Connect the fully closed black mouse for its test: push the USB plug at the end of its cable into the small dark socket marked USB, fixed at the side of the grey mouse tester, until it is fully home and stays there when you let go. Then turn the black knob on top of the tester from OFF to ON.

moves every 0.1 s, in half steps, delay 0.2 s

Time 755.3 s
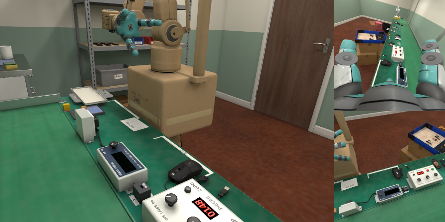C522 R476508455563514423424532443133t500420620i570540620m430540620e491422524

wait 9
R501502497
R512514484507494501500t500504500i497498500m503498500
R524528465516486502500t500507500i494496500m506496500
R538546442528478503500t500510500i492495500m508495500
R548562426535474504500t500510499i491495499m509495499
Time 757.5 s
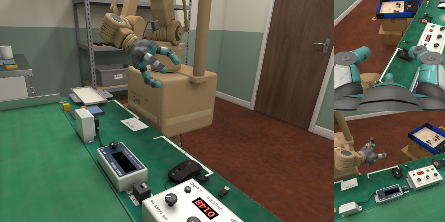C522 R501538420578556472440553439084t500448620i546526620m454526620e483431494

R558568418525478528500t500511492i490494492m510494492
R558570418524480529500t500511493i490494492m510494492
R556570419522482530500t500511496i490494495m510494495
R556572419520482531500t500510498i490494497m510494497
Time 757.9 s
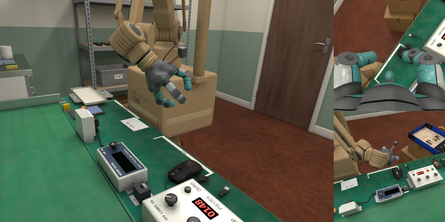C522 R513553403569572497440554441056t500463612i534519613m466519613e488441475

R555574421516482532500t500500499i498499498m501499498
R553576427513482534500t500504498i495497497m505497497
R549580433509484535500t500503500i498499500m503498500
R543580439507486532500t500501500i498499500m502499500
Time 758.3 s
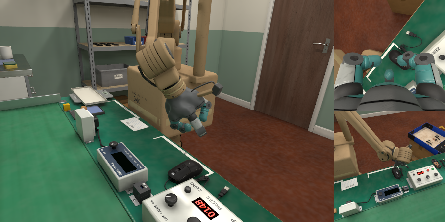C522 R524569386550585516437549440038t500471609i525515609m474515609e498456458

R534572452504488524500t500503499i496497498m504498498
R524562465501492517500t500501501i498499501m501499501
R517548475499496512500t500501499i498499499m502499499
R512534484499498507500t500500501i500500501m500500501
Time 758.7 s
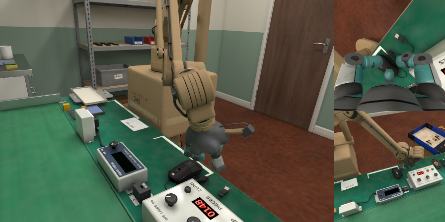C522 R533585374530592525434539435030t500474608i522513608m478513608e508475447

R505518491
hold
hold
R501498502
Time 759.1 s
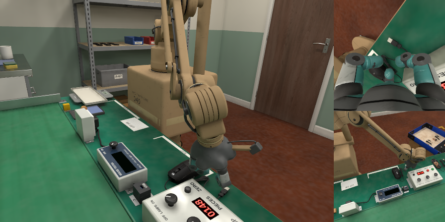C522 R535591371525593525434536434030t500475609i522513609m478513609e511484444

hold
hold
R506508499500498500500
R514520498
R523528497500496500500
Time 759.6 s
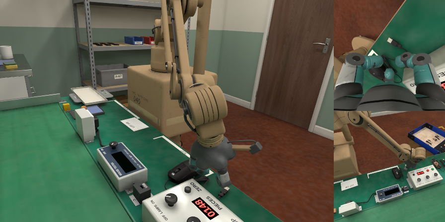C522 R535591371525593525434536434030t500475609i522513609m478513609e511484444

R525532498498496501500
R521532497498496501500
R517530499500496500500
R513526499
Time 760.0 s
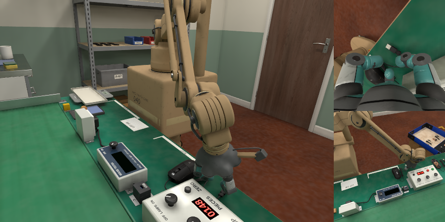C522 R540598370524594525435535432030t500475610i522513609m478513609e514490442

R511524500
R504520500
R500518500
R498512501
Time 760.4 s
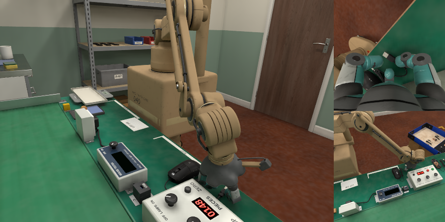C522 R542603370524594526436535431030t500475610i522513609m478513609e515495441

R500508500
R500504500
hold
hold
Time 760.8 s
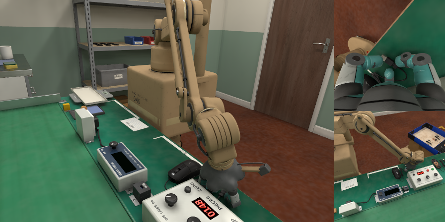C522 R542606370524594526436535431030t500475610i522513609m478513609e515497441

hold
R500502500t500502500i499499500m501499500
Rt500505500i496498500m504498500
Rt500505500
Rt500505500i495497502m505497501
Rt500505500i495497503m505497503
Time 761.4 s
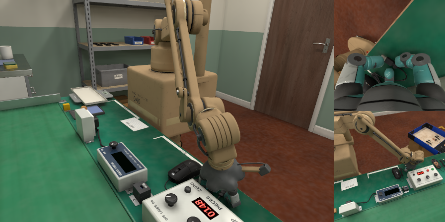C522 R542606370524594526436535431026t500478610i520512610m479512610e515497441

Rt500505500i494497502m506497502
Rt500505500i494497500m506497500
R501502502t500505500i495497499
Rt500505500i500500499m501500500
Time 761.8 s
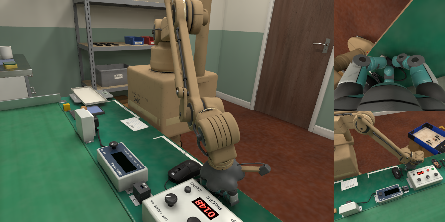C522 R542605370524594526436535431014t500483610i516509613m484509612e515497441

Rt500505499i500500499m500500499
Rt500505498
Rt500501499i499499499m501499499
Rt500501499i496498498m504498498
